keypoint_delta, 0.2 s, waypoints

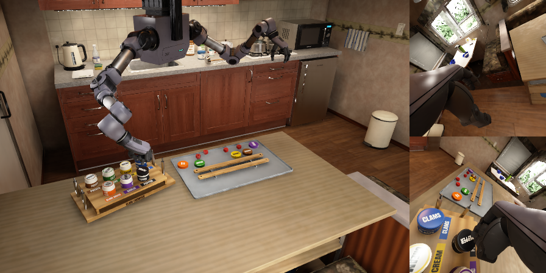R -259 701 1048, 0 100 0, 97 0 25, 0, tips 21 44 81, 20 47 124, 5 44 75, -11 40 66, -27 37 59. L 466 458 1849, 0 100 0, -82 0 58, 66, tips 15 -6 125, 24 -88 125, 5 -87 126, -11 -40 66, -27 -38 59. Base. Camera 1673, 0 48 88, 100 -1 0

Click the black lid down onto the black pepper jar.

R500500500491500498509500502t496479536i503533505m500516533r500500500l500500500 L500500500t500500500i500499500m500500499r500500499l500500500
